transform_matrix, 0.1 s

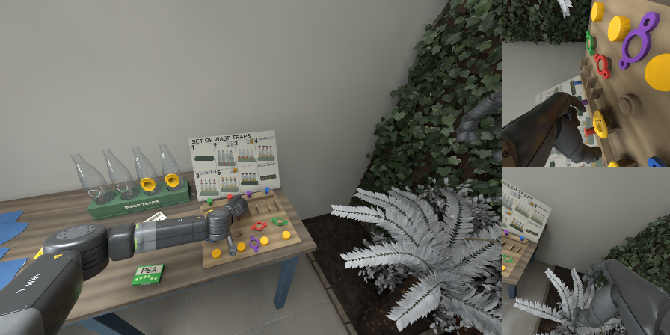R 378 -441 481, 0 0 -100, 100 -8 0, 52, tips 15 13 124, 24 80 125, 7 80 125, -10 40 66, -21 39 59. L 575 75 67, 67 38 -64, -50 86 -2, 49, tips 15 -3 124, 15 -91 126, 6 -43 74, -10 -40 66, -22 -39 60. Base. Head 0 36. Camera 82 -2 643, 81 0 -59, 0 -100 0
right matrix: 0.085 0.996 -0.001 0.378 0.996 -0.085 0.001 -0.441 0.001 -0.001 -1.000 0.481; gripper: 0.052; thumb: 0.015 0.013 0.124; index: 0.024 0.080 0.125; middle: 0.007 0.080 0.125; ring: -0.010 0.040 0.066; little: -0.021 0.039 0.059
left matrix: -0.546 -0.504 0.669 0.575 -0.332 0.863 0.380 0.075 -0.769 -0.015 -0.639 0.067; gripper: 0.049; thumb: 0.015 -0.003 0.124; index: 0.015 -0.091 0.126; middle: 0.006 -0.043 0.074; ring: -0.010 -0.040 0.066; little: -0.022 -0.039 0.060
base: 0.000 0.000 0.000
head: 0.002 0.627

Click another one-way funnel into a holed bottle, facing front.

left matrix: -0.546 -0.505 0.669 0.574 -0.334 0.863 0.379 0.074 -0.769 -0.016 -0.639 0.061; index: 0.015 -0.091 0.125; middle: 0.006 -0.043 0.075; little: -0.021 -0.039 0.059
head: 0.004 0.629
